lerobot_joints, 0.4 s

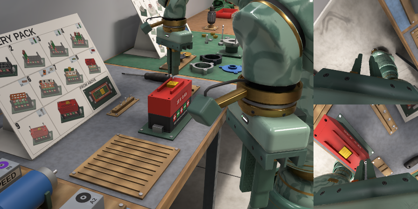R joints 124 37 -105 124 -105 94 -157, 406 -130 123, 0 0 -100, 53 -85 0, 8. L joints 91 96 -61 114 148 -133 77, 364 485 176, 0 0 -100, 14 -99 0, 21. Torso joints 239. Base. Camera 509 838 467, -5 -90 -42, -100 6 0
{"right_j1.pos": 124.0, "right_j2.pos": 37.5, "right_j3.pos": -105.5, "right_j4.pos": 124.4, "right_j5.pos": -105.1, "right_j6.pos": 94.3, "right_j7.pos": -157.2, "right_grip.pos": 7, "left_j1.pos": 91.1, "left_j2.pos": 95.5, "left_j3.pos": -61.4, "left_j4.pos": 114.4, "left_j5.pos": 147.7, "left_j6.pos": -133.3, "left_j7.pos": 77.5, "left_grip.pos": 20, "t1.pos": 239.1, "forward.pos": 0.0, "left.pos": 0.0, "turn_left.pos": 0.0}

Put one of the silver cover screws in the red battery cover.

{"right_j1.pos": 122.9, "right_j2.pos": 37.3, "right_j3.pos": -105.9, "right_j4.pos": 124.4, "right_j5.pos": -106.1, "right_j6.pos": 93.6, "right_j7.pos": -154.7, "right_grip.pos": 0, "left_j1.pos": 91.1, "left_j2.pos": 95.5, "left_j3.pos": -61.4, "left_j4.pos": 114.4, "left_j5.pos": 147.7, "left_j6.pos": -133.3, "left_j7.pos": 77.4, "left_grip.pos": 20, "t1.pos": 239.1, "forward.pos": 0.0, "left.pos": 0.0, "turn_left.pos": 0.0}
